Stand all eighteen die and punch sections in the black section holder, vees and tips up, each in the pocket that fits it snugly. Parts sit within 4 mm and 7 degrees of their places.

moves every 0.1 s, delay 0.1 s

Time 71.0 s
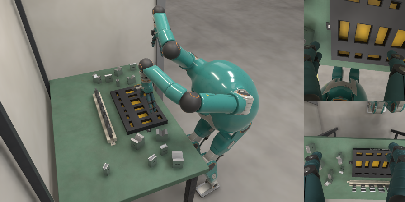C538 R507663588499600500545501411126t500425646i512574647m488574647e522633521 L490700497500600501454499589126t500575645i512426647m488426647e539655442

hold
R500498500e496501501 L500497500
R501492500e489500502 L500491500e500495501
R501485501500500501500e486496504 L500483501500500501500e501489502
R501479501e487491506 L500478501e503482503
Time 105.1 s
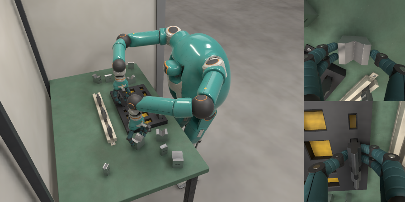C538 R452717522499600499408498461017t500483645i512517647m488517646e451655597 L478719448500600500440499420063t500541645i512460647m488460647e547645422

R500507501
Rt500530483i500473487
hold
hold
R500501500t500524489i500479491m500479492 L500502499t500496500i500504500m500504500
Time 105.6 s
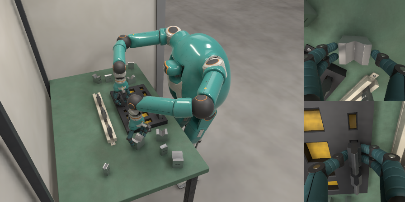C538 R452718522498600499408498461017t500483645i512517647m488517646e451656598 L478719448500600500440499420065t500542645i512460647m488460647e547645422

R500500500t500508497i500493498m500493498 L500503499t500495500i500505500m500505500
Rt500499500i500501500m500501500 Lt500495500i500505500m500505500
Rt500498500i500502500m500502500 L500501500t500495500i500505500m500505500
Rt500497500i500503500m500503500 L500500500t500495500i500500499m500501500
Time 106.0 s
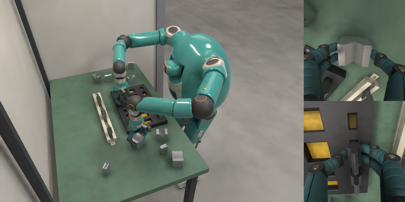C538 R452718522498600499408498462021t500481645i512519647m488519647e451656597 L478720448500600500440500420056t500537645i512464647m488464647e547646422

R500499500t500497500i500504500m500504500 Lt500494499i500505499m500505499
R500493500t500493500i500507500m500506500 Lt500481495i500515497m500515497
R500485500i500505500 L500498500t500469490i500525494m500525494
R500477500 L500487501t500466488i500527493m500528493
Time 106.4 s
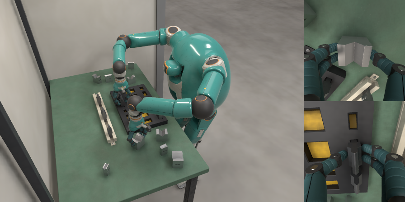C538 R452716522499600499408498462031t500475645i512524647m488524647e450654598 L478720448500600500440500420053t500535645i512465646m488465646e547646422

R500472500 L500473503500501500500t500465487i500528492m500528492
R496471501 L500458508500503501500
R490475503e501483501 L502450515500504500500m500528492
R482483504 L502453525500507500500
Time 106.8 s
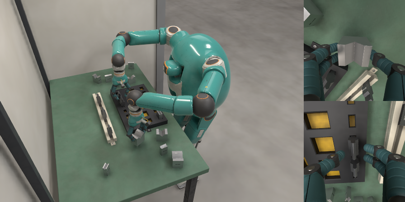C538 R450705522498600499408498462036t500473645i512526647m488526647e450647598 L479708450500600500437499422051t500534645i512466646m488466647e548639422

R474491505 L502462534500509500500
R470497506 L504475542500512499500
R469498506 L504482546500513499500e481491510
R470499506501500500500 L505490548500513499500e478494512
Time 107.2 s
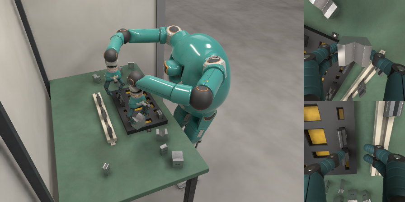C538 R440701523499600499408498462036t500473645i512526647m488526647e450646599 L480695463500600499428499431051t500534645i512466646m488466647e544635425

R471500506 L505496549501514500500e476498514
R471501505500500500500 L505502548501514500500e475501515
R470504505500500500500 L505507547500513500500e472504518
R471507505 L504516542500512500500e473509518
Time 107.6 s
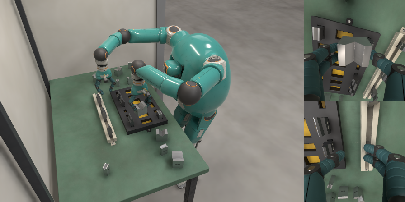C538 R427701525499600500408499462036t500473645i512526647m488526647e451646597 L482694485500600500415500448051t500534645i512466646m488466647e533634431

R474509505500500500500 L504523536501511499500e476513517
R481512504 L503526523501507499500e484515512
R489512502 L501522511500503500500e492513506
R496507500 L501512503e497506502
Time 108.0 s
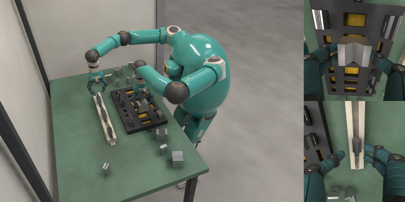C538 R416705527500600500408500462036t500473645i512526647m488526647e451648594 L483704501501600500408501461051t500534645i512466646m488466647e523640437

L501502501e500501499
Le501499499
R500499501
hold
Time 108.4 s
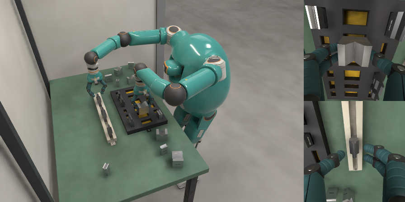C538 R414706527500600500408500462036t500473645i512526647m488526647e451649593 L483708501501600500408500462051t500534645i512466646m488466647e522642438

hold
hold
R501500500
hold
hold
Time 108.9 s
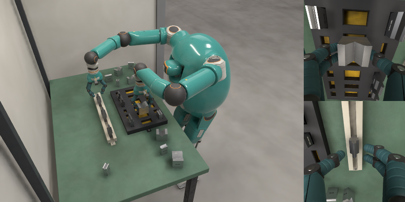C538 R415707527500600500408500462036t500473645i512526647m488526647e451649593 L483708501501600500408501462051t500534645i512466646m488466647e522642438

hold
R500505500501501500500t500502500i500497499m500497499 L500504500501500501500
R499511500t500510498i500491498m500491498 L500511500
R500517500t500503499i500496499m500497499 L501513500
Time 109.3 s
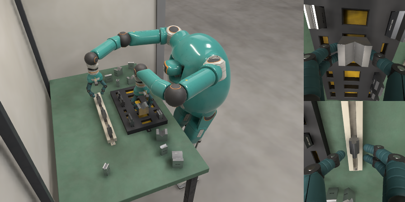C538 R414709528500600501407500462030t500476645i512523646m488523646e451650593 L483711501500600500408500462051t500534645i512466646m488466647e522644437

R500519500t500511497i500490498m500491498 L500511501
R500519500t500497501i500503501m500503501 L500511501
R500514500t500496502 L500510500
R500509500t500493502i500506501 L501505500
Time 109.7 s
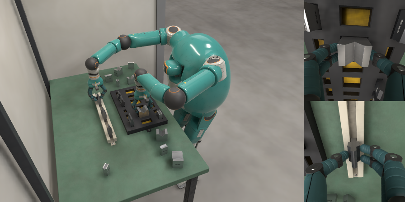C538 R414716527500600501407500462023t500479644i512520646m488520646e451653592 L483717502500600500408500462051t500534645i512466646m488466647e522647438

Rt500497501
Ri500501500 L500498500
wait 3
R500499500
R500498500
hold
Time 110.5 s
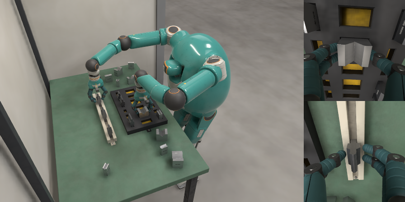C538 R414717527500600501407500462031t500475646i512524646m488523646e452654592 L483718501500600501408500462051t500534645i512466646m488465647e522648438

hold
hold
R500501500t500505500i500495500m500495500 L500500500t500482495i500515497m500515497
R501502500 Lt500499500i500501500m500501500
R501502500t500505500i500495500m500495500 L500499500t500501500i500499500m500499500
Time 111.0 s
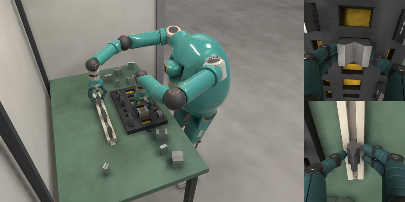C538 R414717527500600501407500462027t500477646i512522647m488521647e452654592 L483718501500600500408500462052t500535645i512465646m488465647e522648438

R500501500t500505500i500495500m500495500 Lt500502500i500498500m500498500
Rt500502500i500495500m500500501 Lt500503500i500497500m500497500
Rt500506498i500496499m500496499 L500498500t500507500i500493500m500493500
Rt500519492i500487495m500486495 L500492500t500507500
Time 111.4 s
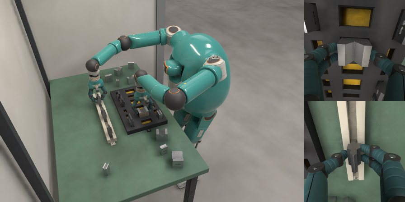C538 R414718527500600501407500462021t500480646i512518647m488519647e452655592 L483717501500600501408500462061t500539645i512461646m488461647e522648438

R500498500t500529484i500478490m500477489 L501486499i500496500m500496500
R500487500t500532482i500475488m500475488 L504482494500502500500m500499500
R500473500i500474488m500474488 L508481488500503500500e513485489
R500458499 L513486480500504500500e520487485
